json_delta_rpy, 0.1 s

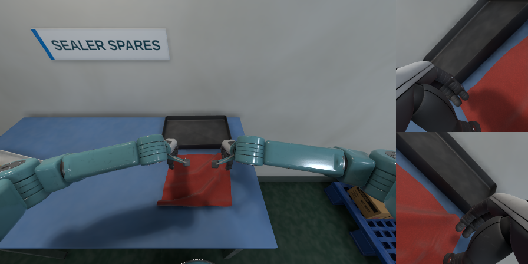R 482 -109 844, -4 0 -100, 100 6 -4, 38, tips 15 21 124, 21 74 125, 5 74 125. L 486 97 844, -3 -1 -100, -100 2 3, 37, tips 15 -21 124, 21 -73 126, 4 -73 125. Base. Head 0 46. Camera 156 0 1346, 70 0 -72, 0 -100 0

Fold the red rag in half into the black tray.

{"right": {"position": {"x": -13.2, "y": 5.1, "z": 1.9}, "rotation": {"roll": 0.0, "pitch": -0.5, "yaw": 0.2}, "index": {"index_x": 0.0, "index_y": -1.0, "index_z": -0.3}}, "left": {"position": {"x": -14.3, "y": -1.7, "z": 2.1}, "rotation": {"roll": 0.0, "pitch": -0.3, "yaw": -0.4}}}
